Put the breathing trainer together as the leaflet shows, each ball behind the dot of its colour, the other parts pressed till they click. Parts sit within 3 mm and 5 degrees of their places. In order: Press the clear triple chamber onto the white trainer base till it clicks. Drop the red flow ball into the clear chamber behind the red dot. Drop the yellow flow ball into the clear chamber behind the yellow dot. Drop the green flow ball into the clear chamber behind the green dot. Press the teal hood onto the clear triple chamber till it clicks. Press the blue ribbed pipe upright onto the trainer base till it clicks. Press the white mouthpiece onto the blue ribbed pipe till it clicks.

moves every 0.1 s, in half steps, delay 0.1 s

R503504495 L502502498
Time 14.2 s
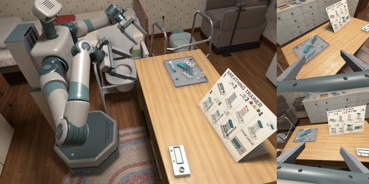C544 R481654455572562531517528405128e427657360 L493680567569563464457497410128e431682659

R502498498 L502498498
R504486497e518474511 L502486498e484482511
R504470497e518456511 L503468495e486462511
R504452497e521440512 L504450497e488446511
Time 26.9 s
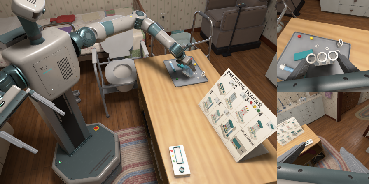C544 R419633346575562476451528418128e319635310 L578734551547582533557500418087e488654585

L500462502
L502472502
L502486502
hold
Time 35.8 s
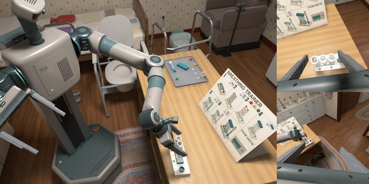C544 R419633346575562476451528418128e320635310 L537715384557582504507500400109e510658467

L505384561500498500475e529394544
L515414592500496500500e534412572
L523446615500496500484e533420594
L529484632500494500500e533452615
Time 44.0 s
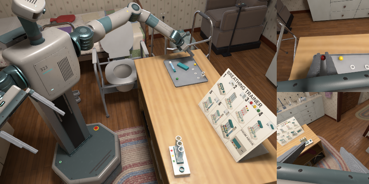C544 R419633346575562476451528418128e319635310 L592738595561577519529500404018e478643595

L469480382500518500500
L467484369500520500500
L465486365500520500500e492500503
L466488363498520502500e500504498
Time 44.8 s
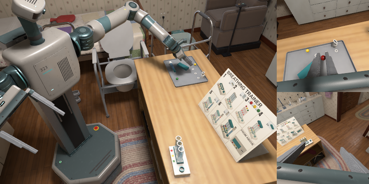C544 R419633346575562476451528418128e319635310 L579730547564577504506500400018e478643595

L465488365500520500500
L465488365500520502500
L463488365500520502500
L464486363498520502500
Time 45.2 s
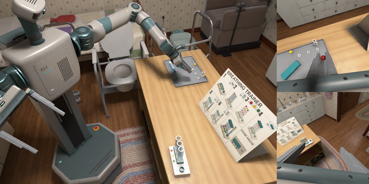C544 R419633346575562476451528418128e319635310 L573727523564577496494500400018e484645590

L463486365498520500500
L465486365500520500500e550504451
L463486365500520500500e553502444
L463486365500520500500e556502434
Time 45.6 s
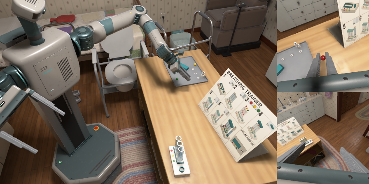C544 R419633346575562476451528418128e319635310 L567724502563577489483500401018e493646581

L463486365500520502500
L463486365500520502500
L463486365498520500500
L461486365498520500500e552504415
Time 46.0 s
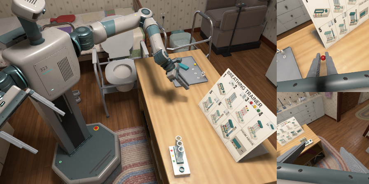C544 R419633346575562476450528418128e319635310 L561721478561577482471500404018e503647568

L461486367498520500500e551498409
L463484367500520500500
L463486367500520500500
L463484365500520500500
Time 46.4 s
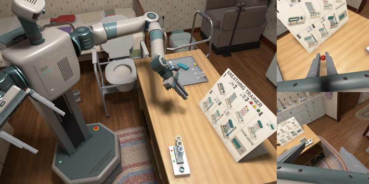C544 R419633346575562476450528418128e320635310 L554718454559577474460500408018e511648552

L461484367500520502500e537498390
L461484367500520500500e533492389
L461482367498520500500e527490386
L461484367498522500500e522490384
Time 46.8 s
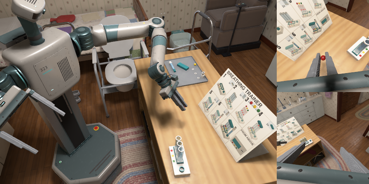C544 R419633346575562476450528418128e320635310 L546715427555577467448500414018e518647533

L461484367498522500500e517488387
L461484367498520500500
L461486371500520500500
L466492381500518500500
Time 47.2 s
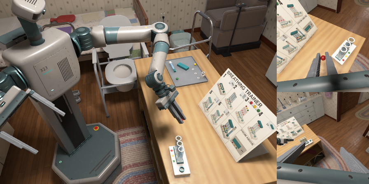C544 R419633346575562476450528418128e320635310 L540712406551577461439500421018e520646513

L469506402500516500500
L481520437
L490526469e496510463
L497522492e498506484
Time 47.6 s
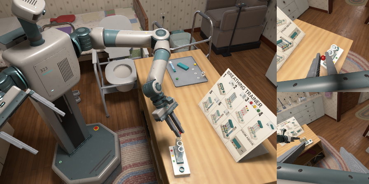C544 R419633346575562476450528418128e320635310 L536713390547577457433501426018e520648501

Le499500492
hold
hold
hold
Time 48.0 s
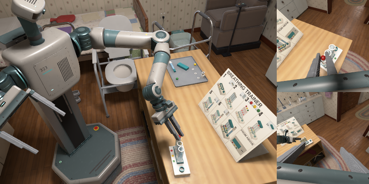C544 R419633346575562476451528418128e320635310 L535715389547577457433500426018e520649501

hold
hold
L499498506
hold
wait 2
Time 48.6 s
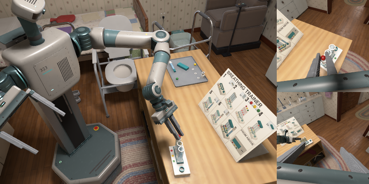C544 R419633346575562476451528418128e320635310 L535715390547577457433500426018e520648501

L500506502
L500510500498500500513
hold
hold
L502502502
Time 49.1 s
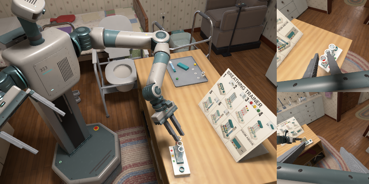C544 R419633346575562476451528418128e320635310 L535716389548576456433500426031e520649501

L500500504
L499492506
L499480512
L502466530500496500500
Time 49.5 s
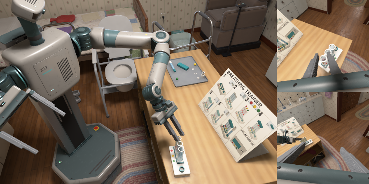C544 R419633346575562476451528418128e320635310 L535715390548576456433500426031e520649502

L509460557500492500503
L522476591500486500500e502478567
L533498617500482502506e500488589
L541514632500480502500e495496598
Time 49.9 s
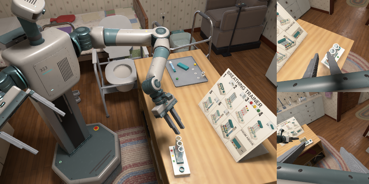C544 R419633346575562476451528418128e320635310 L538710403550576460438500422031e520645513

L545520634500478500509e490506602
L545522634500478500500e486504603
L543524634500478500500e482502605
L543522634502480500500
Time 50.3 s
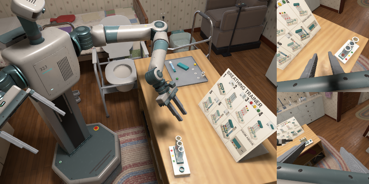C544 R419633346575562476451528418128e320635310 L545713424554577466447499415040e518647533

L543520634502478500500
L543522636502478500500
L543524636500478500503e465496595
L543522634500478500500
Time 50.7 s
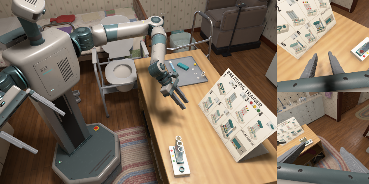C544 R419633346575562476451528418128e320635310 L552716447558577474459500409040e512647550

L543522634500478500500
L543522634500478500500
L543524636500478500500
L543522636500480500500
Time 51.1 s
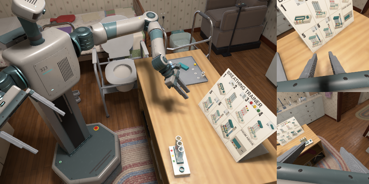C544 R419633346575562476451528418128e320635310 L560720470561577481471500404043e504647566

L543524636500480500500
L545522634500478500500
L543524634502478500500
L543522634500478500500
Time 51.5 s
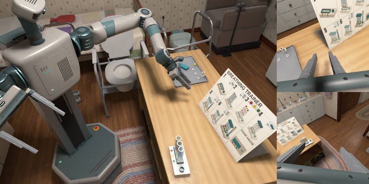C544 R419633346575562476451528418128e319635310 L567723494563577489483499401043e495647578

L543522634500478500500
L543522634500478500500
L543524634502478500500
L543524636502478500500
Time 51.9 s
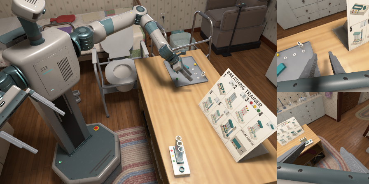C544 R419633346575562476451528418128e319635310 L574727517564577497497499400043e488646587

L543524634500478500500
L541524634500478500500
L541522634500478498500
L541522634500480498500
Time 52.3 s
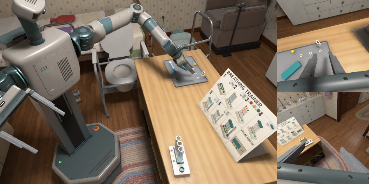C544 R419633346575562476451528418128e319635310 L582731544564577507512500401043e483644591

L543522634500480500500
L543524634500478500500
L541526630500478500500
L539536611502482500500
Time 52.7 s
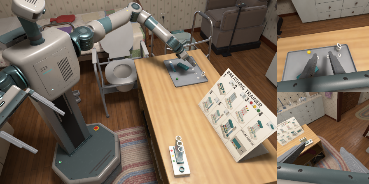C544 R419633346575562476451528418128e319635310 L588734564563577514522499403043e481644592

L536546589502486500500
L530546554
L519540528
L511526509
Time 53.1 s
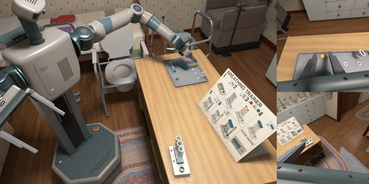C544 R419633346575562476451528418128e319635310 L594740579561577519530500405043e485646589

hold
hold
hold
hold
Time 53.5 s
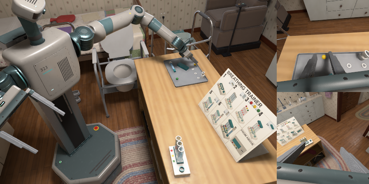C544 R419633346575562476451528418128e319635310 L595742579561577519530500405043e485647589

hold
L502506500
L504508498
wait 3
L504512500
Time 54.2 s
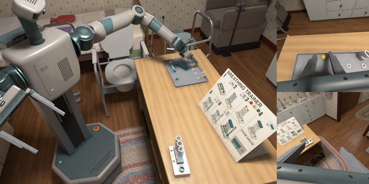C544 R419633346575562476451528418128e319635310 L595743579561577519530500405043e486647588

L506520501
L512532503
L514540504500498500500
L513540506
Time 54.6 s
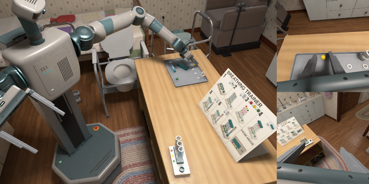C544 R419633346575562476451528418128e319635310 L596747579561577520530500405043e488649586

L512532503
hold
hold
L502506502
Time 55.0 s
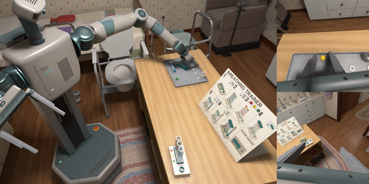C544 R419633346575562476451528418128e319635310 L598750580561577520531500405043e490651584

L502506500500500500473
hold
hold
hold
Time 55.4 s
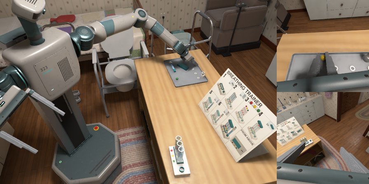C544 R419633346575562476451528418128e319635310 L598751580561577520531500405018e490651584

L502502502
L502496502
L502488502
L500474500
L500462500
L500462502
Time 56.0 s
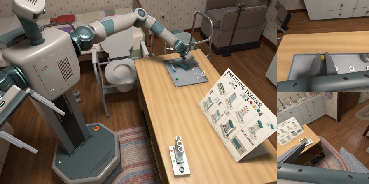C544 R419633346575562476451528418128e319635310 L598747580561577520531500405018e488649586

L502472502
L502488500
hold
hold
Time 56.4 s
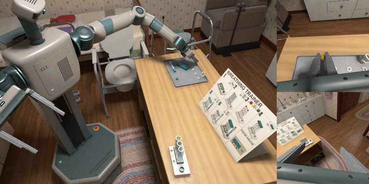C544 R419633346575562476451528418128e319635310 L597742580561577520531500405018e487648587

hold
hold
hold
L502504502
hold
L502504504
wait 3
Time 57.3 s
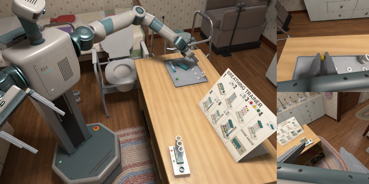C544 R419633346575562476451528418128e319635310 L598742580561577520531500405018e487648587

L500494498
L499482492500502500500
L493472471500506500500
L484470444500510500500
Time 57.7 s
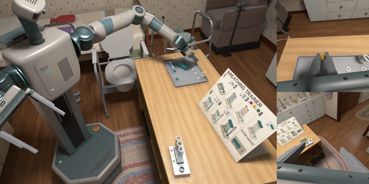C544 R419633346575562476451528418128e319635310 L597739578561577519530500405018e486647588

L474474410498514500500
L469480390498516500500
L464486377500518502500
L462488373500520502500
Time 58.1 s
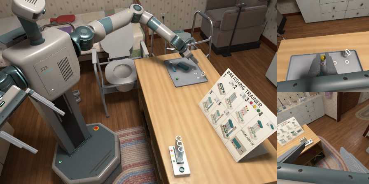C544 R419633346575562476451528418128e319635310 L592734561563577513521500402018e484645590

L463488371500520500500
L463488371500520500500
L463486371500520500500
L461486371500520502500
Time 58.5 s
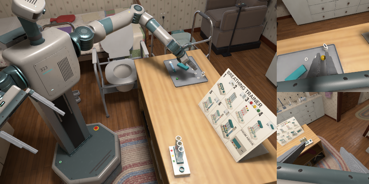C544 R419633346575562476451528418128e319635310 L585731538564576506509500400018e486646588

L461486371498520502500
L461488371498520500500
L463488371500520500500e534506466
L461488371500520500500
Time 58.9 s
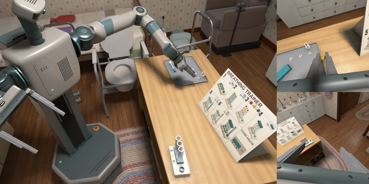C544 R419633346575562476451528418128e319635310 L578728515564577498497500400018e491648583

L463484371500520500500
L460486373500520502500
L460486373500520502500
L461486371498520500500
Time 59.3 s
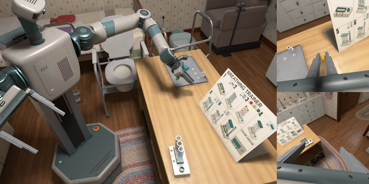C544 R419633346575562476450528418128e319635310 L571725492563577491485500401018e498650574

L461486371498520500500e544506435
L461486371498522500500
L460484373500522500500
L458486372500520500500
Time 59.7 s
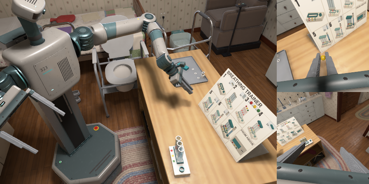C544 R419633346575562476450528418128e320635310 L564722469562577482472500404018e506652562

L458486372500520500500
L458484372500520502500e539506410
L460484373500520502500e537500406
L460484373498520500500e533498403
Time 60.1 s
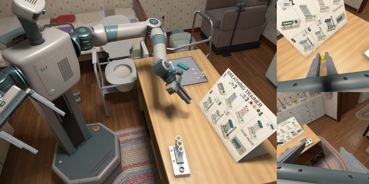C544 R419633346575562476450528418128e320635310 L557718446559577475461500408018e513654547

L458486372498520500500
L458484372498520500500
L458484372500520500500
L458484374500520500500e517496389
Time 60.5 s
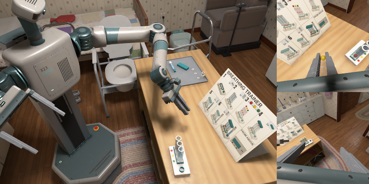C544 R419633346575562476450528418128e320635310 L550716423556577468450500413018e518655529

L458484374500520500500e513494389
L456482374498520500500e509488390
L456484374498520500500
L458484376498520500500
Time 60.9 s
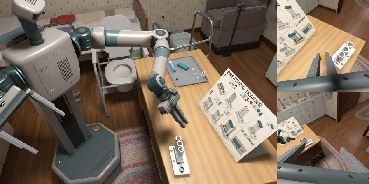C544 R419633346575562476450528418128e320635310 L541712398551577461439500421018e520653511

L463496389500518500500
L470508410498516500500
L480520443
L489526475
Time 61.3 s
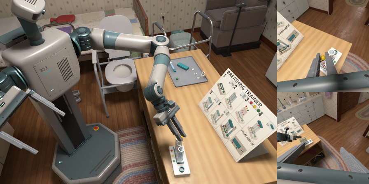C544 R419633346575562476450528418128e320635310 L537713383547577457433500426018e519655497

L497520494500502500500
hold
hold
hold
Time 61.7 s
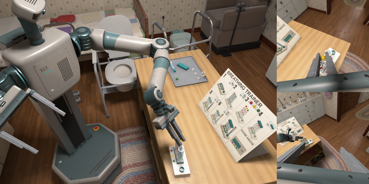C544 R419633346575562476451528418128e320635310 L536715382547577457432500426018e518657496

hold
hold
L500500504
L498498504
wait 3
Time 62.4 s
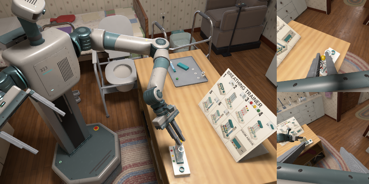C544 R419633346575562476451528418128e320635310 L536715382547577457432500426018e518656496

L500506502
L500510500500500500513
L500510500
hold
hold
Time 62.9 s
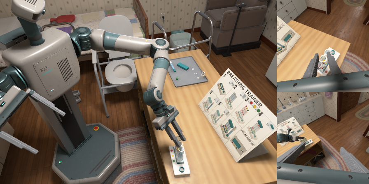C544 R419633346575562476451528418128e320635310 L536716382547577457432500426031e518657495

hold
L499490506e502484498
L497480512498498500500
L498466532498496500500
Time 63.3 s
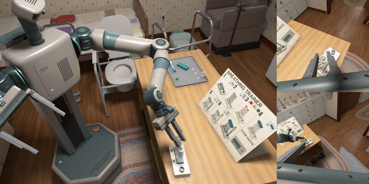C544 R419633346575562476451528418128e320635310 L536715382547577457433500426031e518656496

L497464558500492500503
L505478593500488500500
L510500618502484502503e506490587
L517518635502482502500e501498597
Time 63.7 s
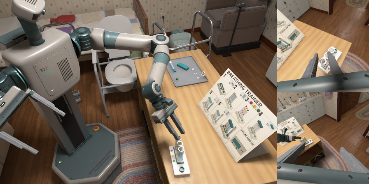C544 R419633346575562476451528418128e320635310 L536710393550577459437500423037e519654507

L516524637502480502500e498500604
L516528637502480502500e492504602
L516528637502480504505e488502607
L516526637502480502500e482502605
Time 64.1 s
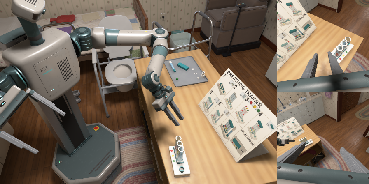C544 R419633346575562476451528418128e320635310 L539714417553578465446499416042e518654526

L516526639502480502500e478498606
L514528639502480502500e474494606
L516526639502480502500
L516526637502480502500
